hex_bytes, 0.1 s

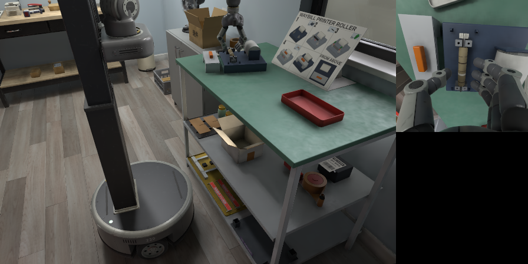R 170 480 1510, 0 100 0, 100 0 7, 46, tips 0 -36 176, 30 34 178, 0 33 178, -30 34 178. Base. Camera 1478, -2 57 82, 100 3 0

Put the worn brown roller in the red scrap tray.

7FD7FD86D800800800C1880081A8008007F380080082380080082A800800800800
